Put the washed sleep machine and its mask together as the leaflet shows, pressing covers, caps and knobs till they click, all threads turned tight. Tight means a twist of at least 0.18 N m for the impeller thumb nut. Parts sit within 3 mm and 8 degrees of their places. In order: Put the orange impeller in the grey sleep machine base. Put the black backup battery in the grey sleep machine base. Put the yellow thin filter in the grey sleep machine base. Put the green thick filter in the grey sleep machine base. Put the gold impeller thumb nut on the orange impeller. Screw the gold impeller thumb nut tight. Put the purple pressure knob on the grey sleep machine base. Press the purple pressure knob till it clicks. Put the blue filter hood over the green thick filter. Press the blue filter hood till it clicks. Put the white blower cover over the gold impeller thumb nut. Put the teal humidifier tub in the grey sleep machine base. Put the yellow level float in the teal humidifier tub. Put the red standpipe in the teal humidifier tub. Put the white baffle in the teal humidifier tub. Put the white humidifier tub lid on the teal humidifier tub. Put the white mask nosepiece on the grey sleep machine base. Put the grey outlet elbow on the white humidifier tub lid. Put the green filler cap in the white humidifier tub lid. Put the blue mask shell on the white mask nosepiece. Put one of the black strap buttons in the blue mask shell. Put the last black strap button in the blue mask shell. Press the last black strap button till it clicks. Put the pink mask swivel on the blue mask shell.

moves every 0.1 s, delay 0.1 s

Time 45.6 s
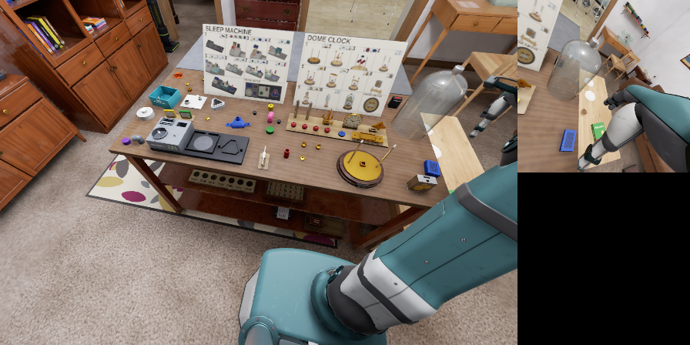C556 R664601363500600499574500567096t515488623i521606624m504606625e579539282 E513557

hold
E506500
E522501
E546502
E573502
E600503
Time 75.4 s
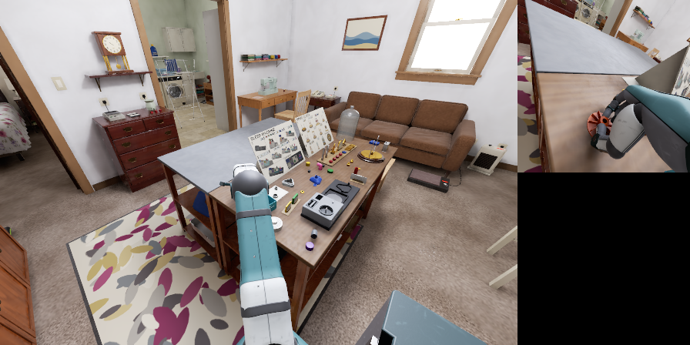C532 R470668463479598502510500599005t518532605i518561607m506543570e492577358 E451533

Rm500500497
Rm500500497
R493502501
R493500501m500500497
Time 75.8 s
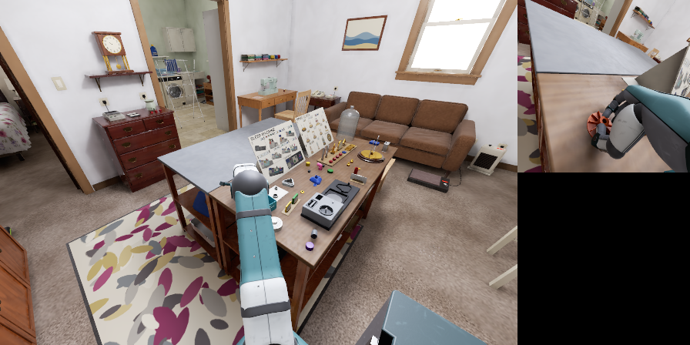C532 R470668463479598502510500599005t518532606i518561607m507544566e492577358 E451533

R496493500
R502485500500502499500t501502498i501495498m500501498
R512478499500503499500t501500499i501497499
R524474497500505499500m500501501
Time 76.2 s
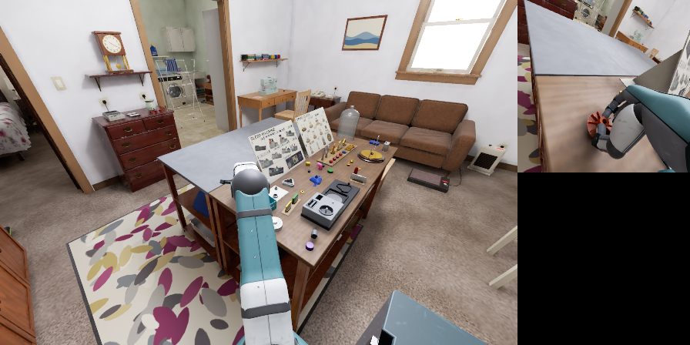C532 R472664463479598502511500599005t517532606i518561608m507544563e493575357 E451533

R534471495500507500500
R540471493500508500500
R542472492499509499500t500502499i500497498m500500501
R543472491499509499500
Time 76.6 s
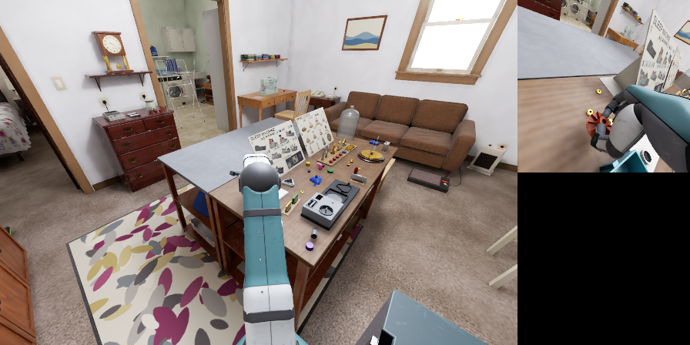C532 R488652460479598505520500598006t518531606i519560608m506545564e499566351 E451533

R542472489500509499500t500503499i501496498m500500499
R541471488500509499500t500503498i501495497
R541472486499509499500t500504498i501494497
R540474485499508499500i501493497m500500499
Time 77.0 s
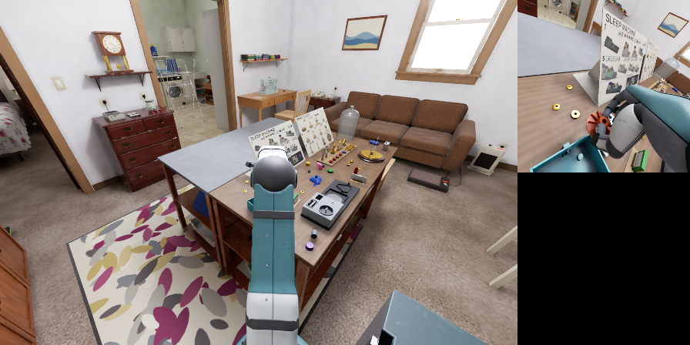C532 R509639455479598507532500595005t518532606i519561608m507545564e506558343 E451533

R540479484499509499500
R540487482500509499500
R541498479500510499500t500505497
R541508477499510499500
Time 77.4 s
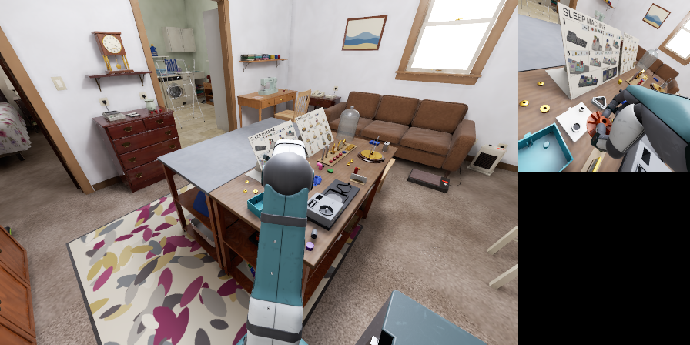C532 R529629447480598510544500590005t518532606i519560608m507545563e512552335 E451533

R540514475499510499500t500504498i501494497
R539517474499510499500i501493497
R538518472499510499500i501493496
R537519471500511499500t501505497
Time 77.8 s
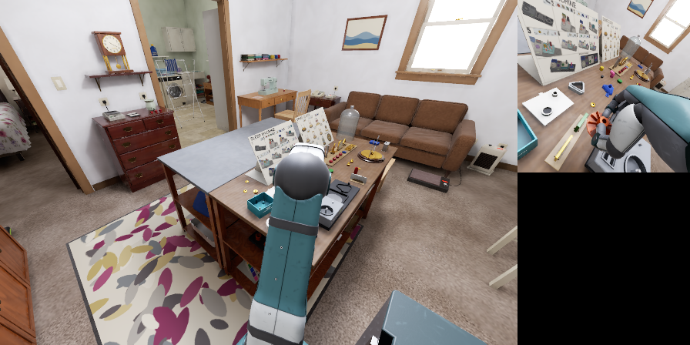C532 R550634435481597512557501582005t518532606i519560608m507545563e517549329 E451533

R534518471500510499500
R529516473499509499500
R521513479499508499500
R512510486499506499500
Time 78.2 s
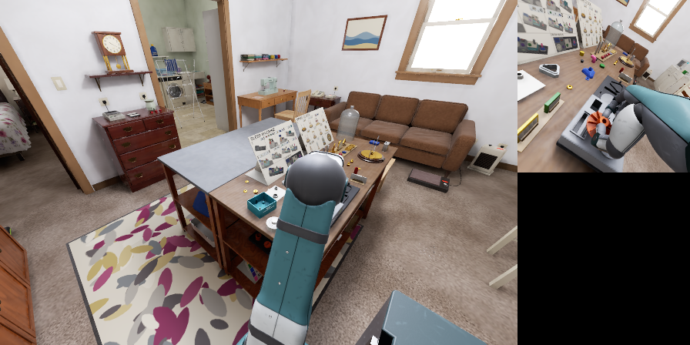C532 R567641422483597515568500574005t518532606i518560608m507545563e522548324 E451533

R503506494t500503498i501494497
R496503500t500501498i501496498
R493502504t499500499i500497499m500500501
Rt500500499
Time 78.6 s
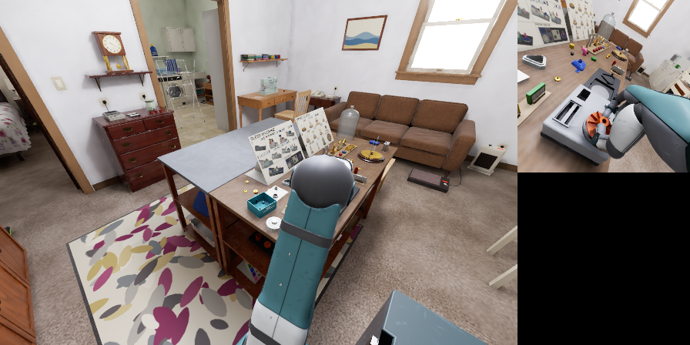C532 R573643416484598515571501570005t518532606i518560608m507545563e523547322 E451533

Rm500500502
Rt500501499
hold
hold
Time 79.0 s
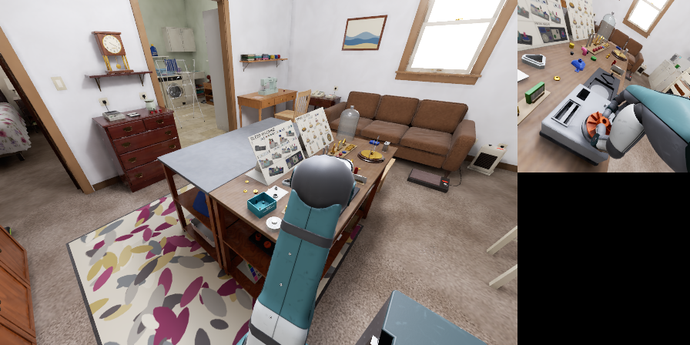C532 R573644416484598515571501570006t518531606i518560608m507545565e524547322 E451533

hold
hold
R492503507499500498500
R494505508499499497500
R495508509499498497500
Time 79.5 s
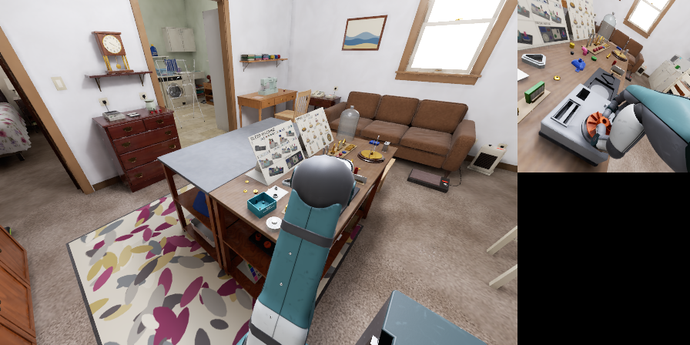C532 R574644416485598515570500571006t518531606i518560608m507545565e524548323 E451533

R494509509499498496500
R493510508499498497500
R492509507
R492507507
